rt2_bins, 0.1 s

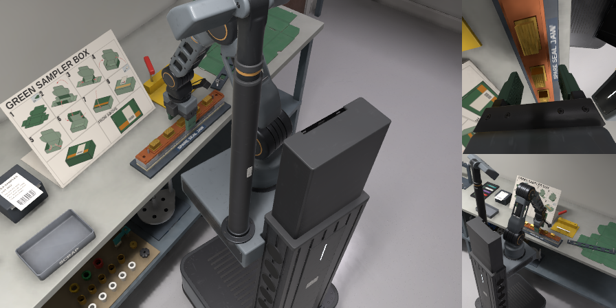R 370 71 75, -1 0 -100, -96 -27 1, 64. Base. Camera -544 569 1168, 50 -38 -77, -59 -81 2

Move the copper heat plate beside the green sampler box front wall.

0 128 128 124 128 128 128 82 128 128 128
